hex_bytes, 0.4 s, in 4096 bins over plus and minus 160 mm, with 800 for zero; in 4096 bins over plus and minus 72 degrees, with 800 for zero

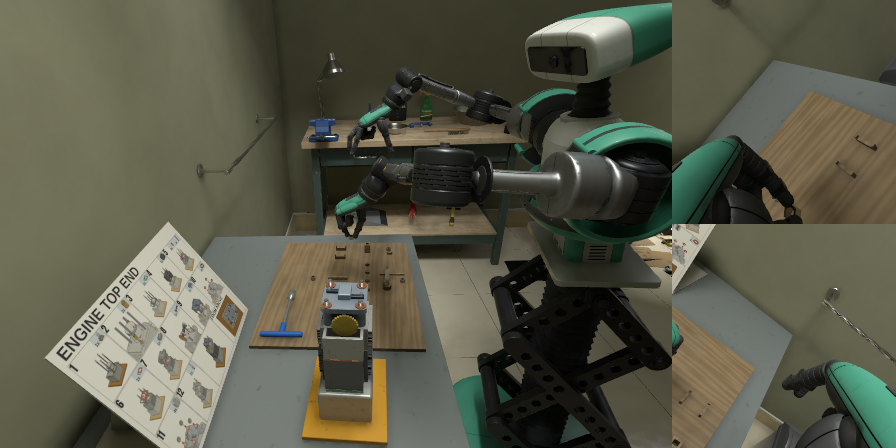R 93 325 1143, -1 100 -1, -100 -1 4, 96, tips 15 -13 123, 23 104 125, 6 106 125, -10 40 66, -22 39 59. L 23 509 965, 0 100 -1, 92 -1 -38, 1, tips 15 -36 124, 16 -59 125, 7 -44 64, -10 -41 58, -22 -41 52. Base. Camera 646, -2 44 90, 100 4 0

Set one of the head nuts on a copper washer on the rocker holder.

8008008008008008000008008008008008008008008008008008008008008008007B88113517F8804800FFF800800800800800800800800800800800800800800800800800800
